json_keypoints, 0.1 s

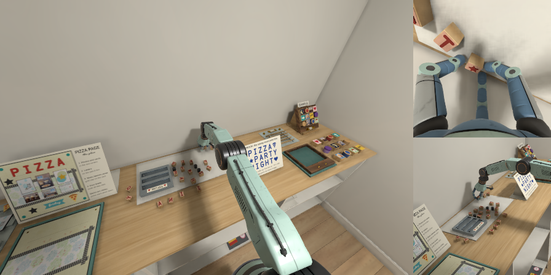R 783 -87 32, 36 1 -93, -2 100 1, 31, tips 0 -43 147, 11 7 146, -12 7 146. Base. Camera 49 177 736, 73 -30 -62, -38 -93 0
{"arm": {"points": [739.3, -88.5, 143.7, 783.6, -112.6, 31.8, 782.7, -61.8, 32.1], "thumb": [0.0, -42.9, 146.6], "index": [11.4, 7.0, 146.4], "middle": [-12.1, 6.9, 146.2]}, "base": [0.0, 0.0, 0.000]}

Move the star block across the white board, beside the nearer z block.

{"arm": {"points": [739.2, -88.7, 144.0, 783.3, -107.3, 32.2, 782.7, -67.4, 32.4], "thumb": [0.0, -34.3, 146.5], "index": [8.4, 5.0, 146.4], "middle": [-8.2, 4.9, 146.2]}}
